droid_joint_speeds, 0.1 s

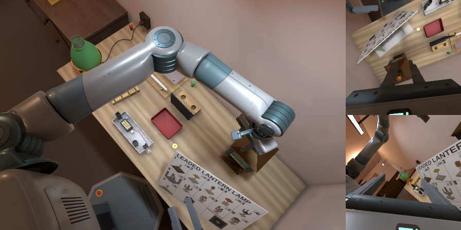R joints -15 17 3 121 -73 76 -15, 366 -85 1093, 13 99 4, 51 -3 -86, 128. L joints 91 14 -90 82 -90 91 -112, 651 6 1175, 0 0 -100, 1 100 0, 39. Torso joints 912. Base. Camera 334 -28 1927, 19 29 -94, 89 -46 3

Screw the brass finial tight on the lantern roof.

done
